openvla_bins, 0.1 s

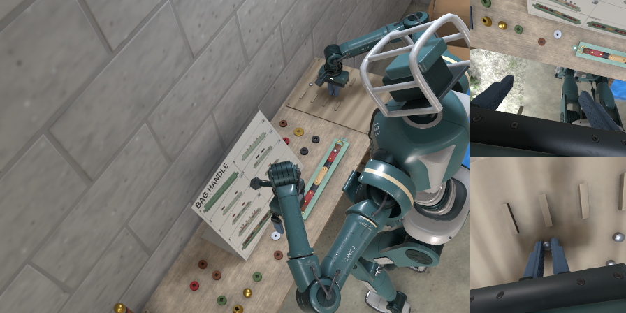R 403 -261 1910, 18 56 81, -83 -36 43, 14. L 158 160 1333, 19 55 81, 53 -75 39, 110. Base. Camera 1493, -19 -55 -81

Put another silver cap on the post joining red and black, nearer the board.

127 125 123 128 128 128 0 128 128 128 128 128 128 255 128 128 128
